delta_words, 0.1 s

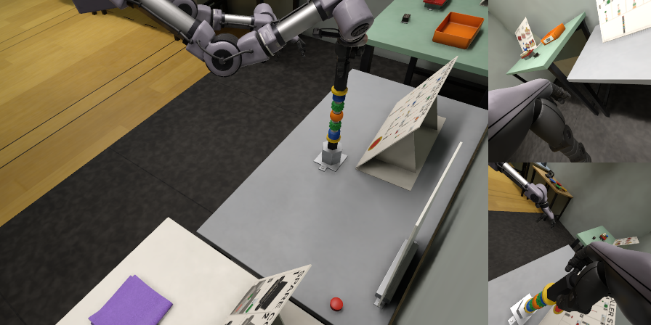R 230 597 911, 0 100 0, 27 0 96, 45, tips 15 17 125, 23 77 126, 5 77 126, -11 40 66, -27 37 60. L 127 858 1415, 0 100 0, -98 0 -21, 96, tips 15 12 123, 26 -105 124, 5 -106 125, -16 -106 122, -40 -102 103. Base. Camera 1705, -6 73 68, 100 8 0

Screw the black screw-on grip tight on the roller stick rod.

R right 0 ccw 2 close 5t500504500i500496500m500496500r500500499l500500500 L right 0 B500500500
